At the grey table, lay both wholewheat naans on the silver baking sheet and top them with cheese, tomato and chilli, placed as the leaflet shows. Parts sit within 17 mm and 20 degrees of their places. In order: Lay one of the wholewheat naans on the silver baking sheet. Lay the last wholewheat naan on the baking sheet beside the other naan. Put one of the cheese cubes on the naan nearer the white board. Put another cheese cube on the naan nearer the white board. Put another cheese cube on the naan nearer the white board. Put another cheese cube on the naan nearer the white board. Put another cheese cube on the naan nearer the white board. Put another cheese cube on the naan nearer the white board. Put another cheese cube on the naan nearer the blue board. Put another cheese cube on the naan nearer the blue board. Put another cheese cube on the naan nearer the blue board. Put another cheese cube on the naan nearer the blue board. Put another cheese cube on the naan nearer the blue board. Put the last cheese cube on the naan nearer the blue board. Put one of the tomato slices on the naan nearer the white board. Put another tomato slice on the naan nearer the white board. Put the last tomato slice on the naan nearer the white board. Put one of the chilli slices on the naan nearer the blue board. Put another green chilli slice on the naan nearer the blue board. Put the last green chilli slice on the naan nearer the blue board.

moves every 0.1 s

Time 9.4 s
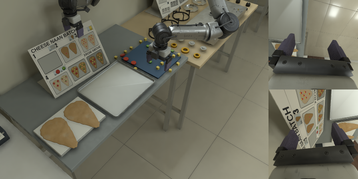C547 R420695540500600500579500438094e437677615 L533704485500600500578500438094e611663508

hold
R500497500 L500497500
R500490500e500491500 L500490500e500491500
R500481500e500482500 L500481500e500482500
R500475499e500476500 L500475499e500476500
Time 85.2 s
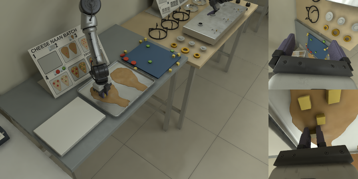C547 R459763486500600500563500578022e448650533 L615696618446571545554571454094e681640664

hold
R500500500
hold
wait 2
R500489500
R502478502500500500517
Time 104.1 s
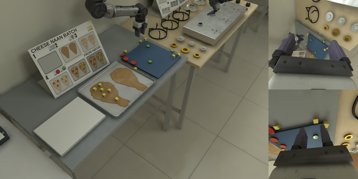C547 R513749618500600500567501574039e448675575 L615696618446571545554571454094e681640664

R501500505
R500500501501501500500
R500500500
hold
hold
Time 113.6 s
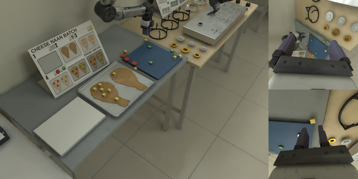C547 R524749622500600500543500590029e461681575 L615696618446571545554571454094e681640664

R500520500500497500500
R500525500500496500500
R500525500500496500500e509503499
R500523500e509503500
R501519500e507503501
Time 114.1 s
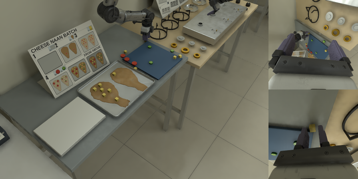C547 R524762622500600500538500592029e465683575 L615696618446571545554571454094e681640664

R500510500
R499503500
hold
R500500500500500500483
hold
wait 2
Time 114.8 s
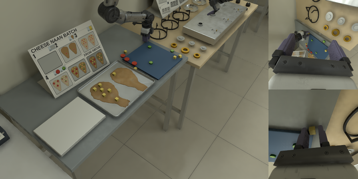C547 R524763622500600500538500592029e466683576 L615696618446571545554571454094e681640664

hold
hold
hold
hold
R500497500
R500491500
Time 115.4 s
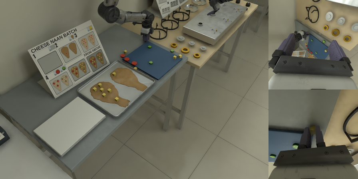C547 R524763622500600500538500592016e466683576 L615696618446571545554571454094e681640664

R500482500
R500473500
R500474500
R500486500
hold
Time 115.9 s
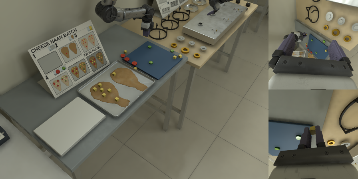C547 R524753622500600500538500592016e462682575 L615696618446571545554571454094e681640664

R500500500
hold
R497500495
R492500485500502500500
R484500470500503500500e484487478
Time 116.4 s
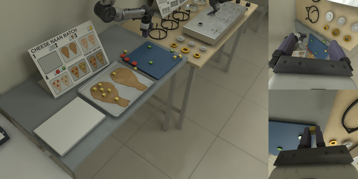C547 R522753618500600500540500592016e461681573 L615696618446571545554571454094e681640664

R477500456500504499500e476480469
R471500446500505500500e470474465
R468500441500506500500e468470467
R468500440500506500500e469467469
R468500439500506500500e471465471
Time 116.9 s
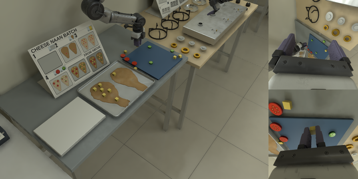C547 R507753590500600500548500588016e446668557 L615696618446571545554571454094e681640664

R468499439500506500500
R468499439500506500500
R468500439500506500500
R468500439500506500500
R468500440500506500500
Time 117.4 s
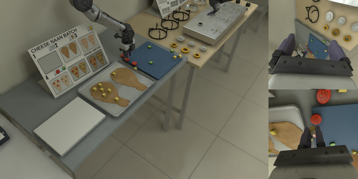C547 R490753559500600500557500582016e435650546 L615696618446571545554571454094e681640664

R469500442500506500500e490473484
R473505449500505500500e496481486
R480513461499503500500
R488519478
R495520491
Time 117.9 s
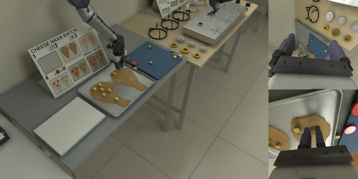C547 R480758539500600500562500578016e433644540 L615696618446571545554571454094e681640664

R499514498500501500510
R500507500500500500509
hold
hold
hold
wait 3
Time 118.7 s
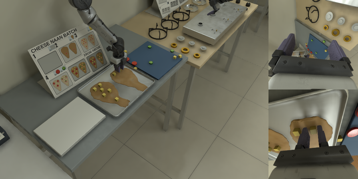C547 R480761538500600500562500578025e435646541 L615696618446571545554571454094e681640664

R500490501
R503480502500500500514
R515475505500495500500
R530478510500489500500
R547485516501484500500
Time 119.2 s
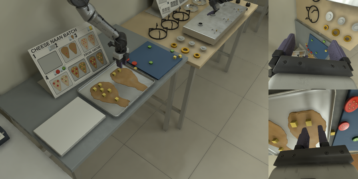C547 R485752541500600500557500582032e433643540 L615696618446571545554571454094e681640664

R556493520501481500500e529520488
R561497521500479500500e538525487
R562497521499478500500e542526488
R562497522500478500500e545526489
R562497522500478500500e549525490
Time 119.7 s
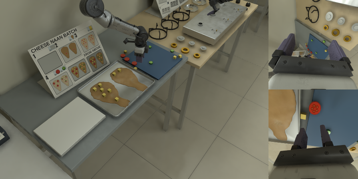C547 R512750550500600500527500596039e452655534 L615696618446571545554571454094e681640664

R562497521500478500500e553523492
R561497521500479500500e556521494
R562496522500479500500e559518496
R562496522500478500500e561515498
R562496522500478500500e563512501
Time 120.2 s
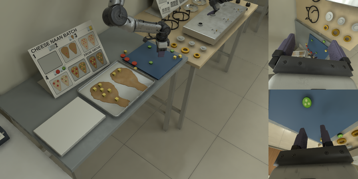C547 R547748562500600500484500599039e481665531 L615696618446571545554571454094e681640664

R561497521500478500500e563509504
R558497520500480500500e561505507
R554497519500481500500
R541497515500485500500
R528498510500490500500
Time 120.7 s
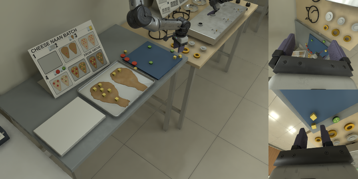C547 R575746572500600500452500588039e510668535 L615696618446571545554571454094e681640664

R513499504
hold
R500500500
hold
R500501500
R500507501500499500500
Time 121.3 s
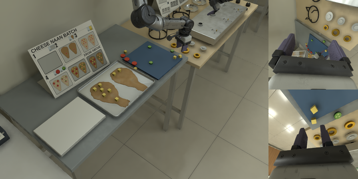C547 R579746573500600500449500586039e514668536 L615696618446571545554571454094e681640664

R500515502
R501522503500498500500
R501526503500498500500
R500524502
R500520501500499500477
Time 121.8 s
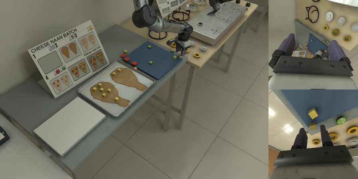C547 R579757575500600500446500584039e516671541 L615696618446571545554571454094e681640664

R500517500
R500514501
R500508500
hold
hold
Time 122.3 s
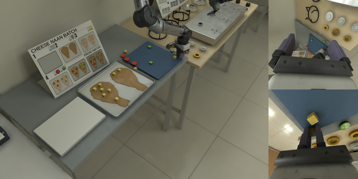C547 R579763575500600500446500584017e517673544 L615696618446571545554571454094e681640664

R500500500500500500495
hold
R500499500
R500494500
R500487500e499495491
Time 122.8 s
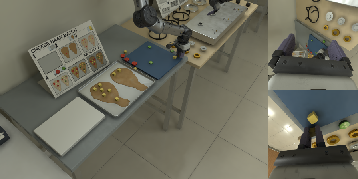C547 R579762575500600500446500584016e517673544 L615696618446571545554571454094e681640664

R500477500e497492486
R500471499e496490484
R500479500
R500492500
hold
